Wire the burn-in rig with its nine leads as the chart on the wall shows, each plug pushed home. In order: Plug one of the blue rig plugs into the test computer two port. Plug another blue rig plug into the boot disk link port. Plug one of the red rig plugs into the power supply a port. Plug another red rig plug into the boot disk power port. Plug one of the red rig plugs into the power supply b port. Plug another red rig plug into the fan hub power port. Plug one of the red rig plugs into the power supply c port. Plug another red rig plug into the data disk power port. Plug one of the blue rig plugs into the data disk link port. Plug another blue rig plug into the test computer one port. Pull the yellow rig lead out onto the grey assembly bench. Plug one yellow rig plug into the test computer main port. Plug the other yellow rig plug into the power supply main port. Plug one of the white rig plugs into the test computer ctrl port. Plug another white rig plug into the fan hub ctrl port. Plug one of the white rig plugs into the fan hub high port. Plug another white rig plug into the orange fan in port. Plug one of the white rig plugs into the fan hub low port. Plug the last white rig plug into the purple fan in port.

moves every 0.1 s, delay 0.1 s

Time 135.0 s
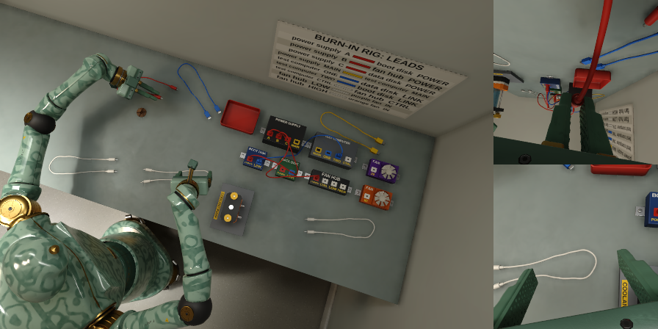C579 R458770296499587549600498504090e470730196 L421778368578558476538486591012e324767339

R464534517495484500500 L499454466511509496500
R464534517496484500500 L500456467511509496500
R466533517496484500500e489517528 L500459470510508496500
R472527514497486500500 L500463472509507497500
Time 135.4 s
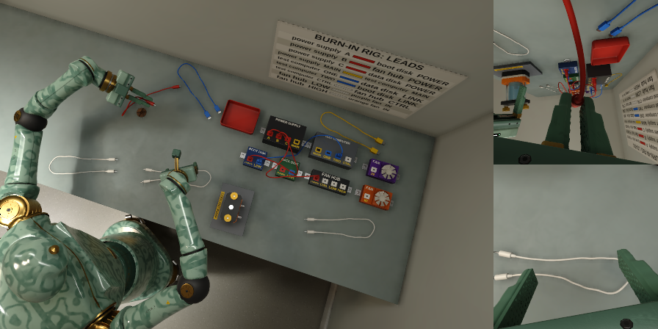C579 R443784303489590542596499528090e467738208 L421760354578558476548469582012e320761339

R478520510498490500500 L500467474508507498500
R488511505499495500500 L500469476507506498500
L501471478507505498500
L501473480506505497500
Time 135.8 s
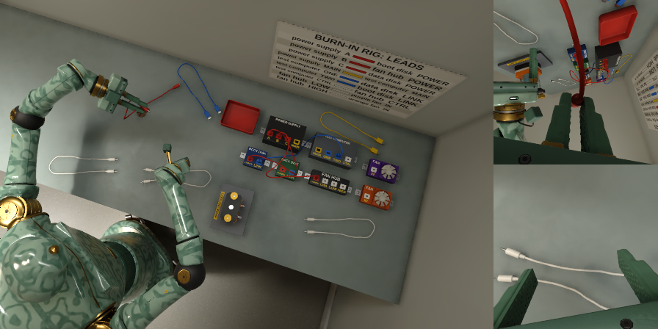C579 R436792307484591537592500539090e464743216 L421746344578558476553459574012e321756339

R500499499 L501474481506505498500
L501475482506505498500
L501474481506505498500
L501474481506505498500
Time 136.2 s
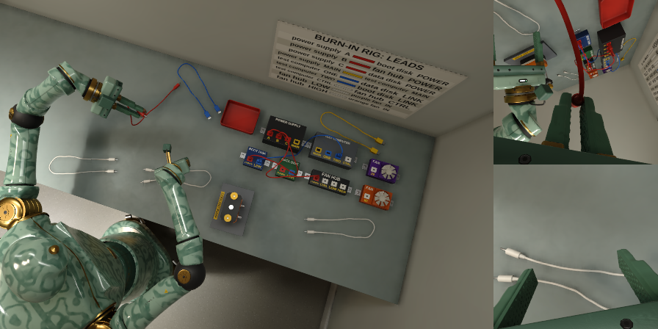C579 R436792307484591537592500539090e464743216 L422736337578558476557451566012e324751338

L502474482506504498500
L502474483506504498500
L502473484505504498500
L503473484505504498500
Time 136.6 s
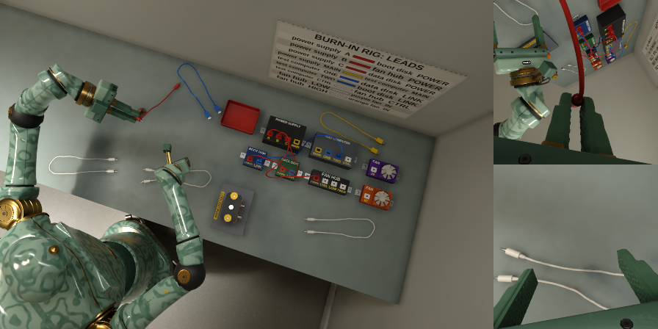C579 R436792307484591537592500539090e464743216 L423725329578558476560444557012e328745337

L503473484505504498500
L504473484505503498500
L503473485504503498500
L503474487503502499500
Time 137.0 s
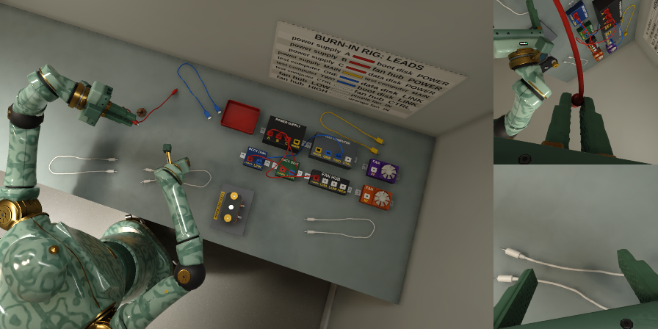C579 R436792307484591537592500539090e464743216 L424714323578557476561439550012e333737335

L503476489502502499500
L503480491502501499500
L503483493
L503485494
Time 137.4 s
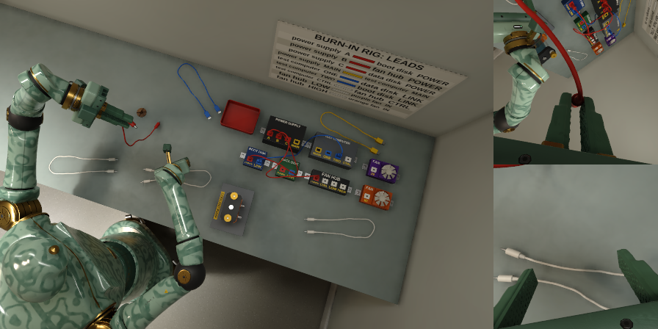C579 R436792307484591537592500539090e464743216 L426705319578557476561436547012e337730332

L502487494501500500500
L502488495
L502487495
L502487496
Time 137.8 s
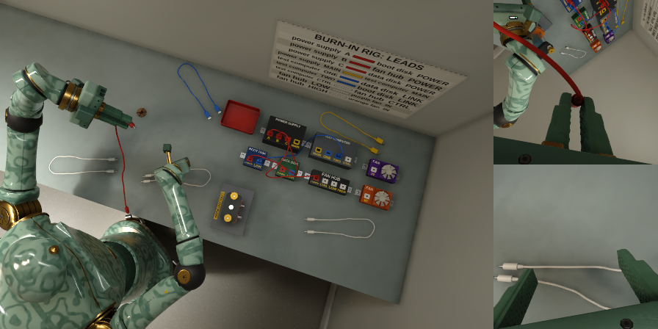C579 R436792307484591537592500539090e464743216 L427700317578558476561436546012e340726329

L502488496
L502488496
L502488496
L502487496
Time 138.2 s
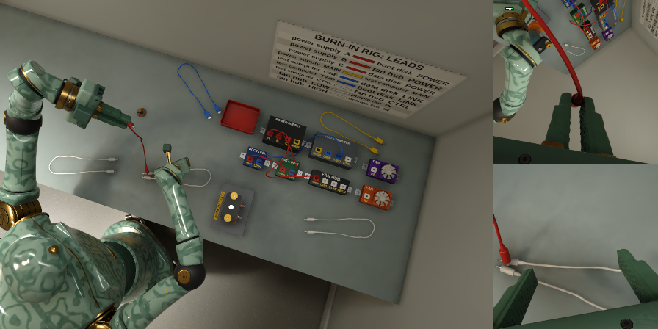C579 R436792307484591537592500539090e464743216 L428695316578558476561436546012e342722326

L502487496
L502489497
L502492498
L501495499
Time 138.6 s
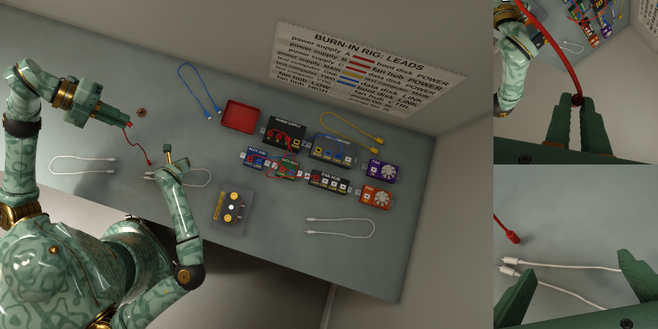C579 R436792307484591537592500539090e464743216 L429691314578558476562436546012e344718323

hold
hold
hold
hold
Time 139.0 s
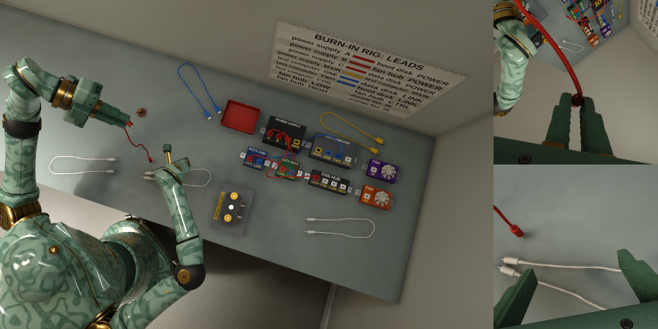C579 R436792307484591537592500539090e464743216 L429690314578558476561436546012e345717322

hold
L499500499500501500500
hold
hold
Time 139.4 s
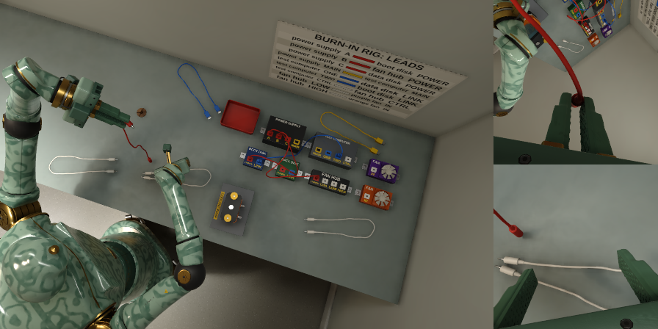C579 R436792307484591537592500539090e464743216 L429690314578558475562436546012e345717322

hold
hold
hold
R489505497502500503460
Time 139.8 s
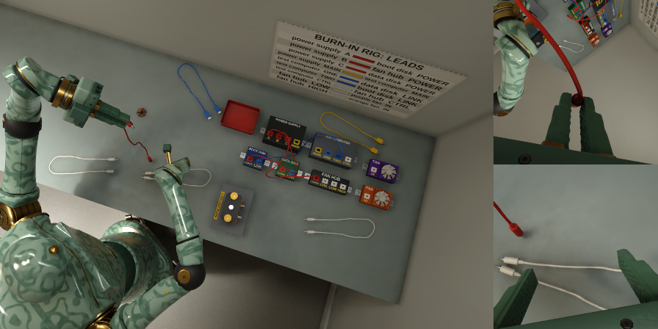C579 R436792307484591537592500539090e464743216 L429690314578558475562436546012e345717322

R476512495505500506460
R464519495508501510460
R458523498510501513500
R457523504509501513500
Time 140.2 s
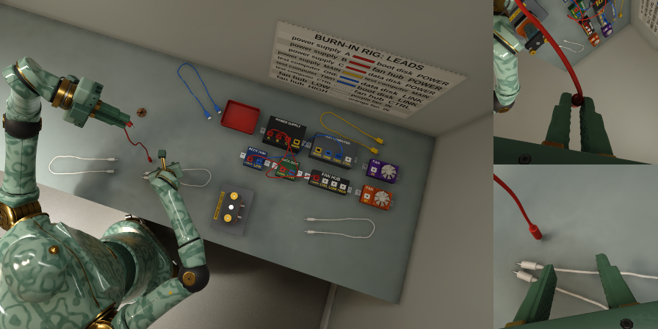C579 R425797306475586545592507539038e466747213 L429690314578558475562436546012e345717322

R463520510508501510500
R471515514505500506500 L499499500
R480511516
R488506514500500500500
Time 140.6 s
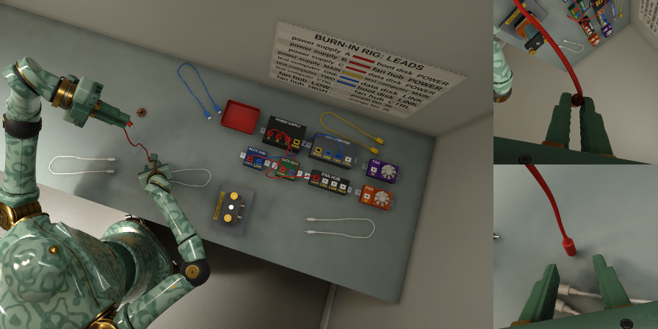C579 R411805310465578552591515539039e466757216 L429690314578558475562436546012e345717322

R493503510e492499510
R497501504e496497505
R500500501
hold
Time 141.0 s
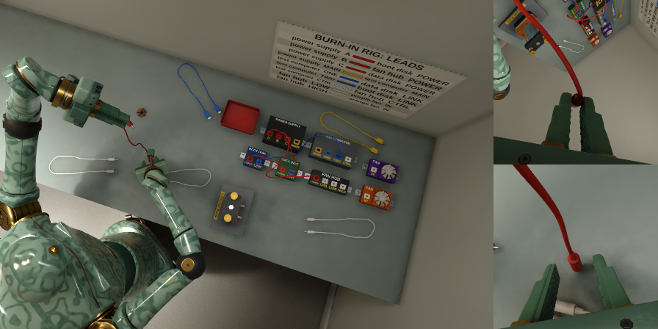C579 R409807314465578552591514539039e462758220 L429690314578558475562436546012e345717322

hold
R499501501494499497500
R498501502488498495500
R498501502485497494500
R498501501486498494500
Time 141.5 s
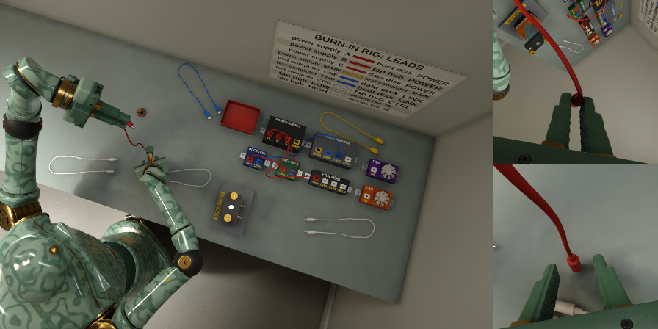C579 R409807314467583545591514539039e459756224 L429690314578558475562436546012e345717322

R499500500491499496500
hold
hold
R500499500500500499461
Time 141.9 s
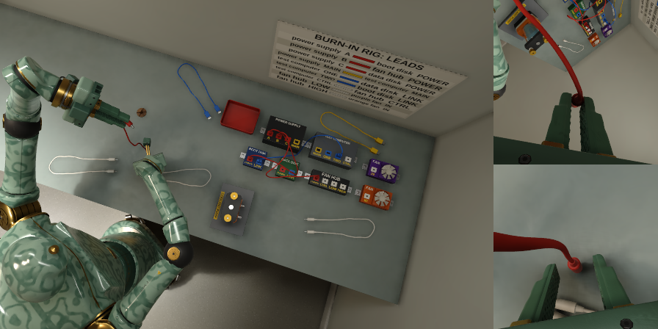C579 R408808315472590533591515539039e453753229 L429690315578558475562436546012e345717322

hold
R499499500500500500500
hold
hold
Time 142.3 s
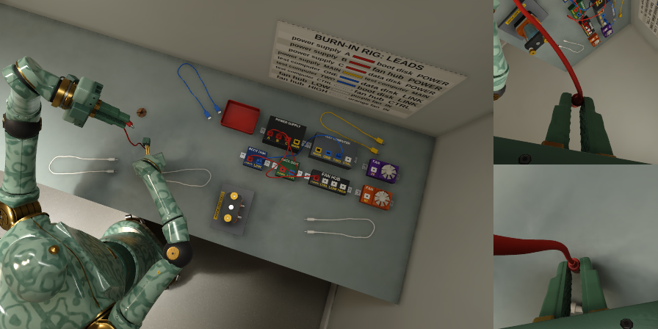C579 R408808315472590533591514539011e453753230 L429690315578558475562436546012e345717322

hold
hold
hold
hold
R500486499 L497500504504501502500
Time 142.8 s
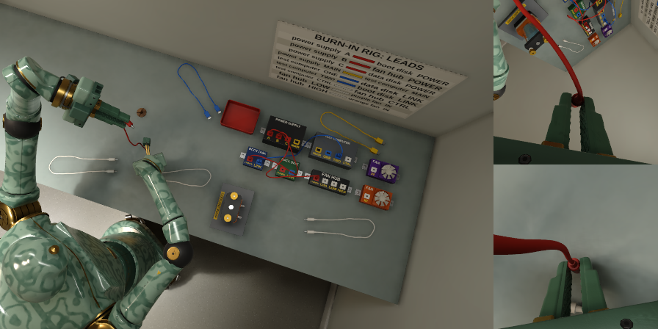C579 R408808315472590533591514539011e453753230 L429690314578558475562436546012e345717322

R502472499 L493501510508502504500
R508457500501502499500 L489501515512504507500
R517450500502504499500 L487503519515505509500
R528449500504507499500e507471486 L487505521517506510500
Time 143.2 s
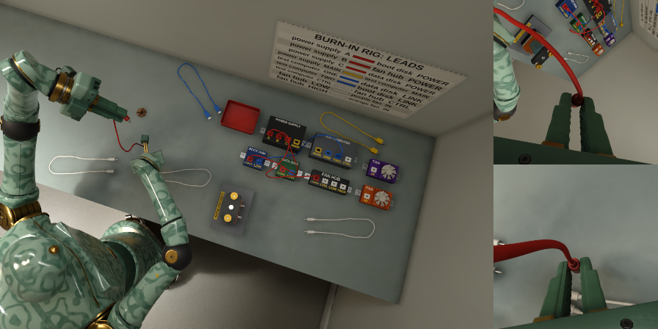C579 R411795315473590534592513537011e453748229 L426691319573566480568436535012e346715320

R536453500505508498500 L487507521517506510500
R539456500505509498500 L486509522517505511500
R540456500505510498500 L485511522517505510500
R542456500505510497500 L486515522517505510500
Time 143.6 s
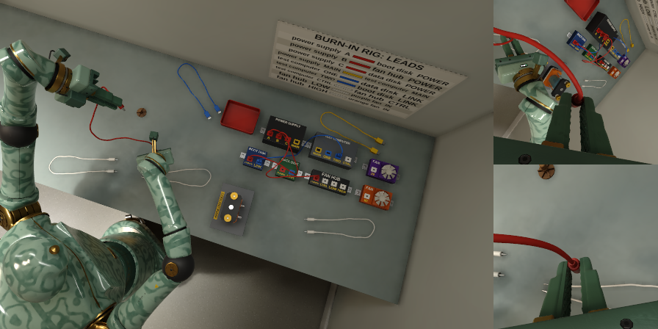C579 R426776315480588543596509527011e456737222 L421694329561579492579441514012e349709314

R542456500506510497500 L486519523517505510500
R541457500506510497500 L486523523516505511500
R541457500505510498500 L485525523516506510500
R541456500505510498500e495482494 L485529523516506510500e484515519
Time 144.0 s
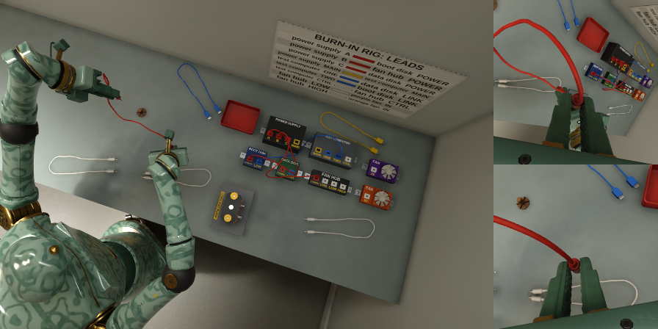C579 R445756315491585552599504512011e457729216 L414704339547588509588453492012e346712318

R539457500505509497500 L485533523517506510500e479515520
R533463499505508497500 L486537523517506511500e479518519
R525473499504506498500 L486540522516506510500e482524521
R514485500 L487543523515505510500
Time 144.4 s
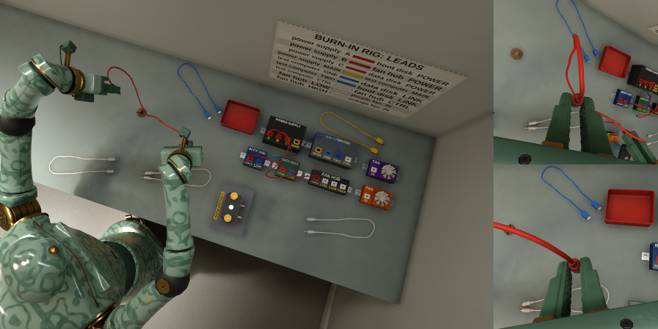C579 R458742315498582558600501502011e455724215 L409717348537589526592468477012e340718324

L486545523516505510500
L486547523516506510500
R500500499500501500500 L486547522516506510500
L489540518513505508500
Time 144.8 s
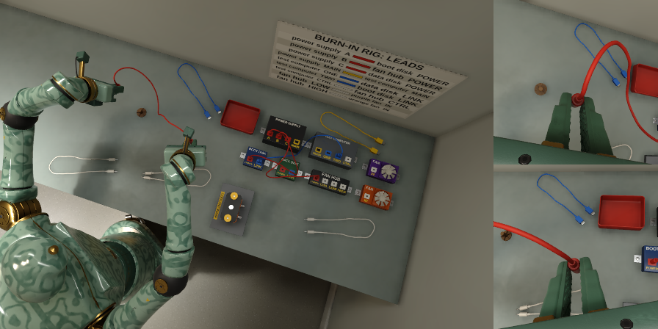C579 R460740315500581559600500500011e454723216 L403739359526585546593491463012e330734334

L492529513510503506500e492525508
L495515507e496514504
L498505502502500502500e499505501
Le501501500
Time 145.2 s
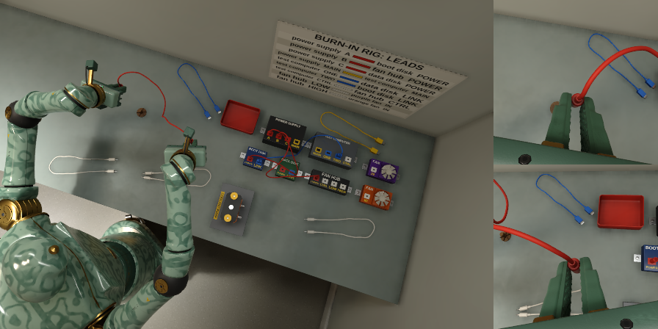C579 R461740315500581559600500499011e454723216 L401747363523582552592500461012e328741336

L500499498500500500500
hold
hold
hold
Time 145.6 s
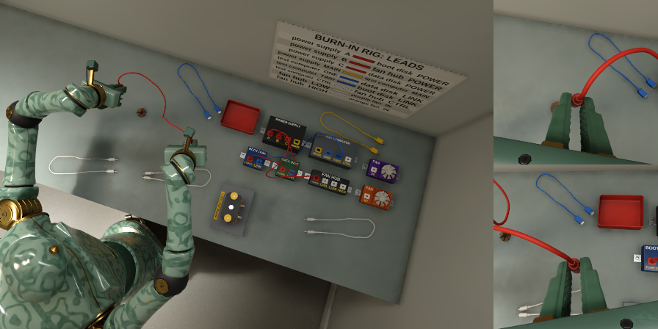C579 R461740315500581559600500499011e454723216 L401747363522582553592500461012e328742337

hold
R499499499 L499499499
hold
hold
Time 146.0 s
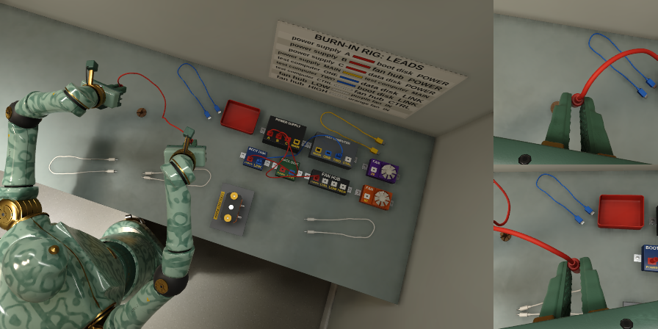C579 R460740315500581559600500499011e454723216 L401747363522582553592500460012e328741337

hold
B501499500
B502497500
B504494500
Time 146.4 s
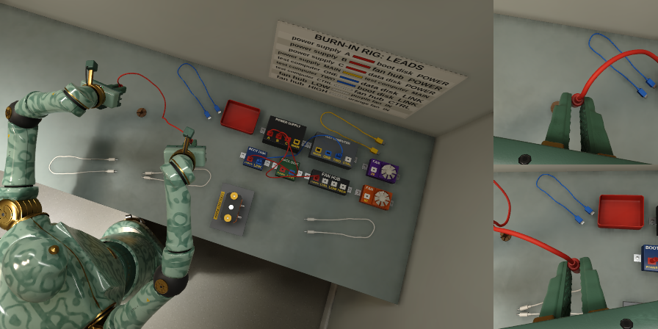C579 R461739315500581559600500499011e454723215 L401747363523582553592500461012e328741337

B506490500
B507487500
B509485500
B511483500
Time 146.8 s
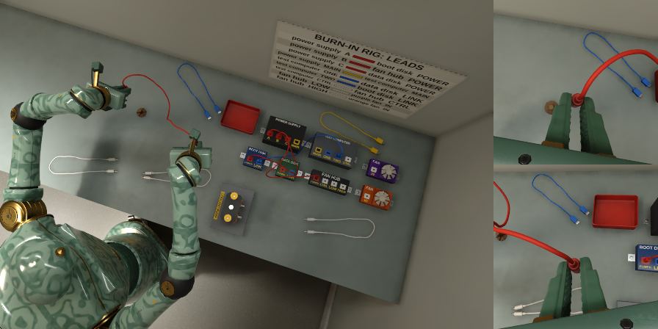C579 R465740313500581559600500499011e458723214 L406747361522582553592500460012e332741335

B513481501
B513478501
B515476500
B516474500
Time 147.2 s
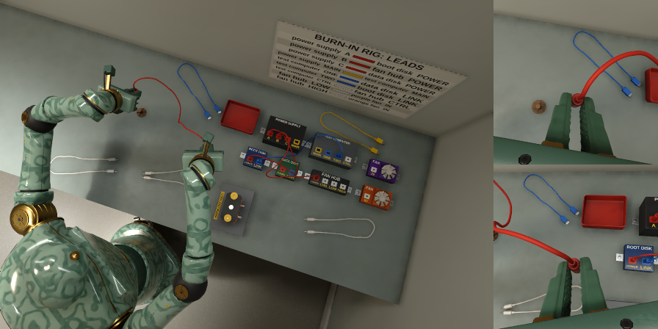C579 R475740311500581559600500499011e467723212 L415747359522582552592500461012e341741333

B518472500
B518470500
B519469500
B520468501
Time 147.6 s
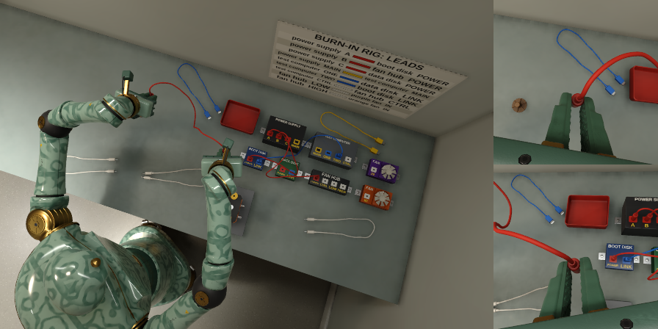C579 R488740307500581559600500499011e480723208 L429747355522582553592500461012e354741329

B521467501
B521466501
B521465500
B521465500
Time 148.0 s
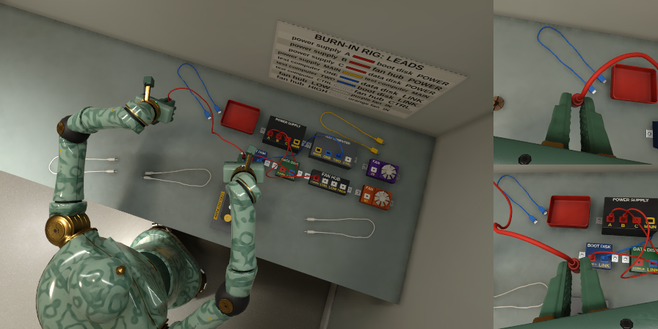C579 R503740303500581559600500500011e496723204 L444747350522582553592500461012e369741324

B521466500
B522466501
B521466501
B521467500
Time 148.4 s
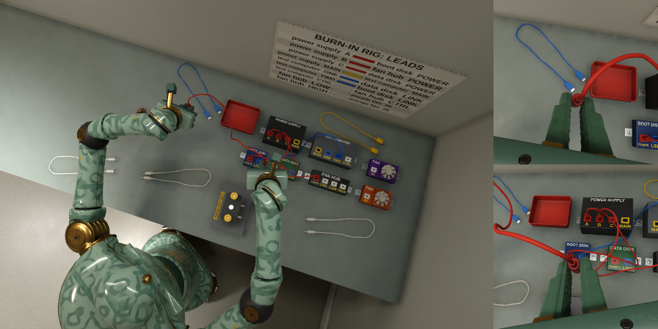C579 R519739298500581559600500500011e512723199 L460747346522582553592500461012e385741319

B520468500
B519469500
B518470501
B517472500
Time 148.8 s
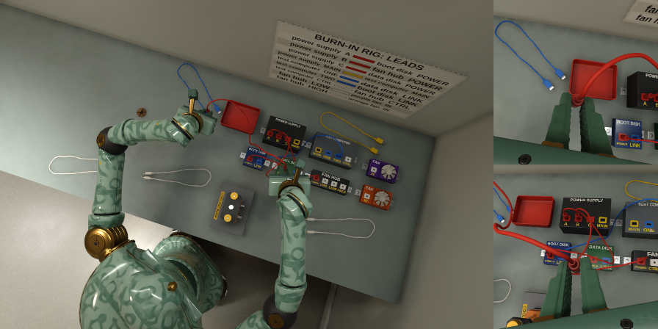C579 R534740294500581559600500500011e527723195 L475747341522582553592500461012e400741315

B516474500
B515476500
B514478501
B512480500
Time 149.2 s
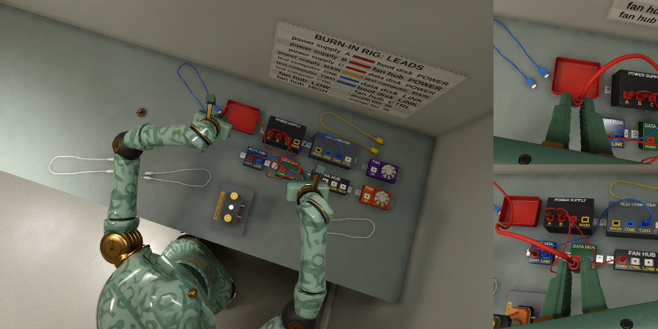C579 R546740290500581559600500500011e539723191 L487747338522582553592500461012e413741311

B511483500
B509486500
B507488500
B505491500
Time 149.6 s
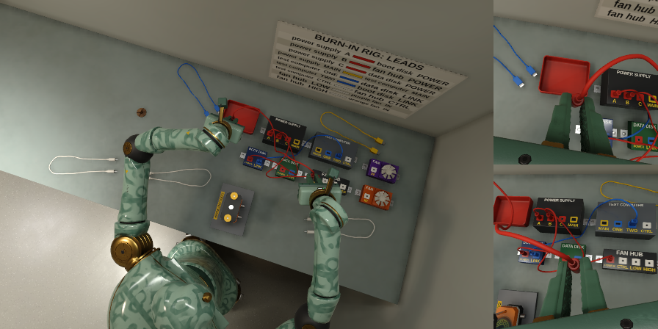C579 R554740288500581559600500500011e548723189 L494747335522582553592500461012e421741309

B504494500
B503497500
hold
hold
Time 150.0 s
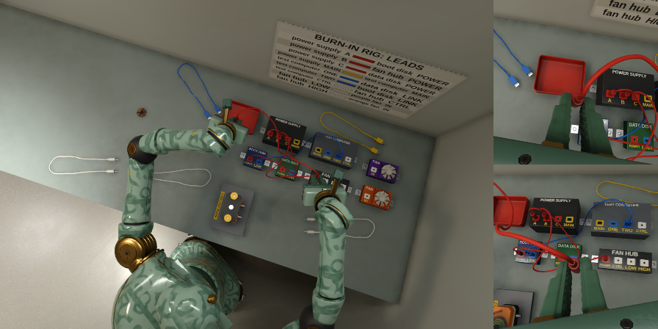C579 R556740288500581559600500500011e551723188 L497747335522582553592500461012e424741308

hold
hold
R496510503
R491522507
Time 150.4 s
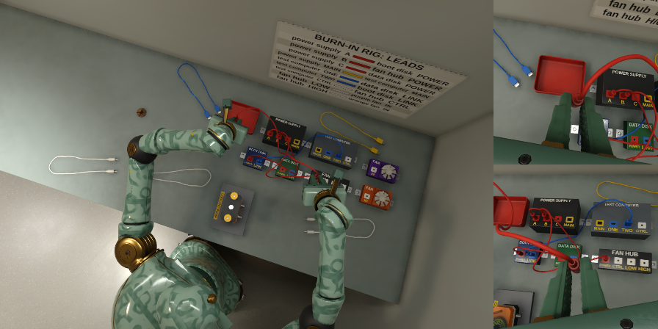C579 R556740288500581559600500500011e551723188 L497747335522582553592500461012e424741308

R487536512
R484543514
R483548516
R482548516e501519510
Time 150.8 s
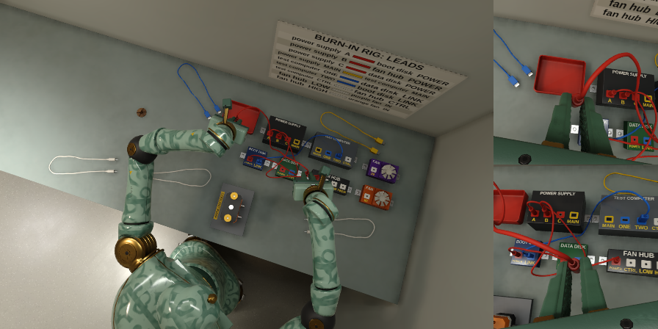C579 R551755293500581559600500500011e553728190 L497747335522582553592500461012e424741308

R482547515e499518511
R482547515e497519512
R485549514e497522512
R487548512e497522511
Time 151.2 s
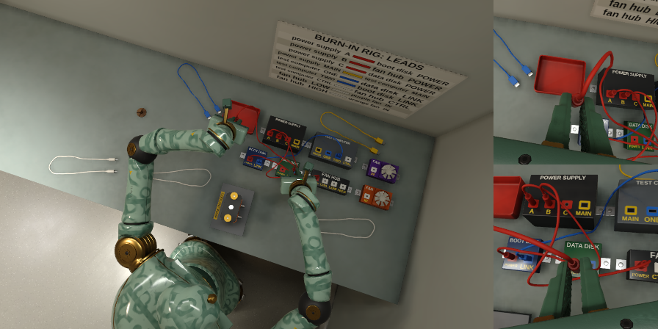C579 R544775300500581559600500500011e553736194 L497747335522582553592500461012e424741308

R491542506
R495532502
R499517500
R500505499
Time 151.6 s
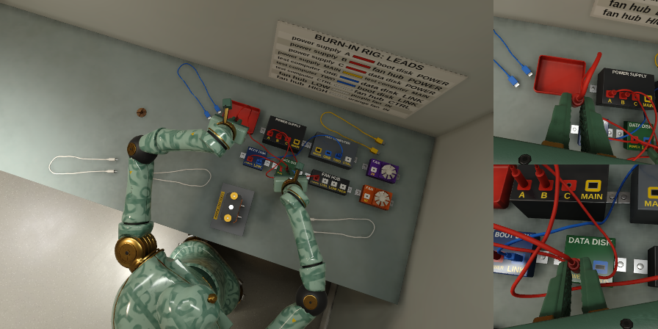C579 R541792302500581559600501500011e552744198 L497747335522582553592500461012e424741308

hold
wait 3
R500499500
R501499500
hold
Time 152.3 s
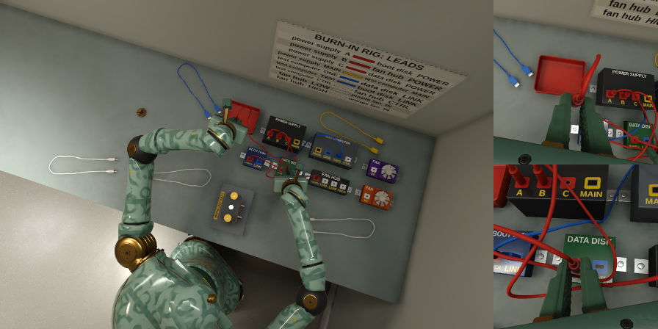C579 R541792302500581559600500500011e553745198 L497747335522582553592500461012e424741308

hold
R500499500500500499500
hold
R497504502
R494512507501500500500
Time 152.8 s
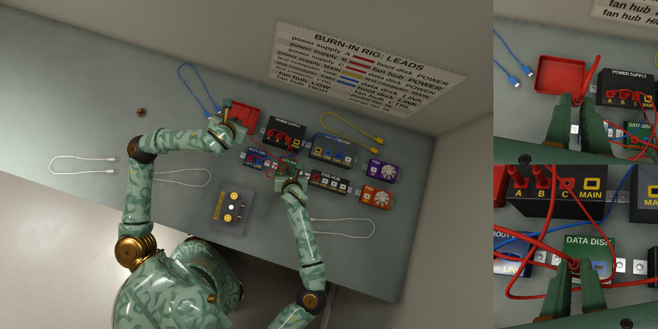C579 R541792303500581559600500500011e552745198 L497747335522582553592500461012e424741308

R493517509502500500500
R495517507
R498512502
R499506500
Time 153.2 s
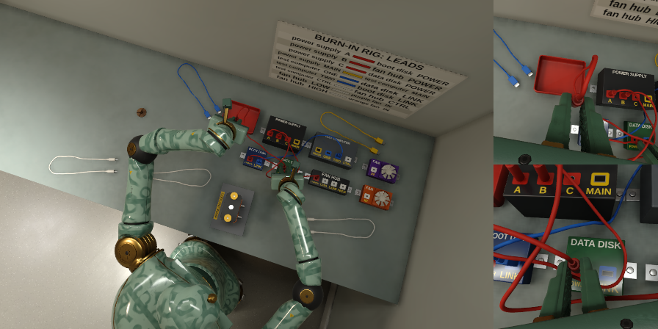C579 R539798306500580560600500500011e550749201 L497747335522582553592500461012e424741308

hold
hold
R500499499
R500500498
R500501497501500500500
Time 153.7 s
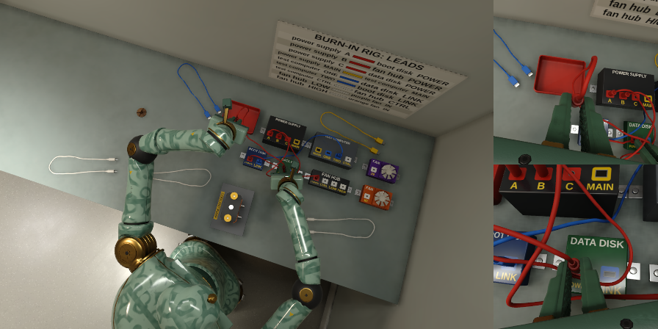C579 R539800306500580560600500500011e550750201 L497747335522582553592500461012e424741308

R500502498
R500504499
R500506499
R500508499
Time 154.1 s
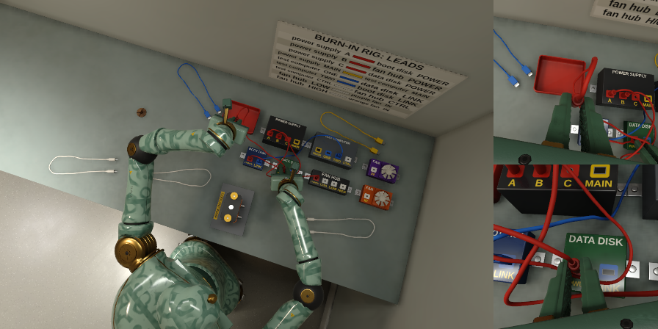C579 R539801305500579561600500500011e551751200 L497747335522582553592500461012e424741308

R500508499
hold
hold
hold
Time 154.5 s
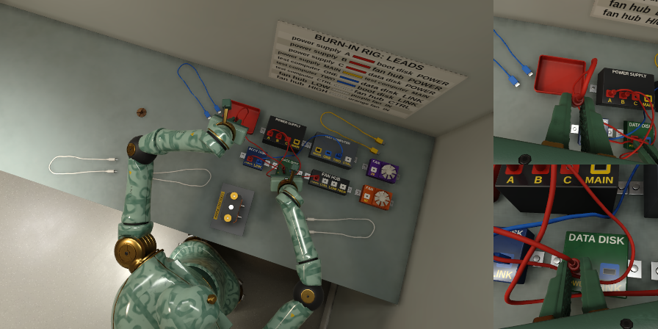C579 R539802305500579562600500500011e552752200 L496747335522582553592500461012e424741308

R500507500
R500509501
R500512501
R500515502
hold
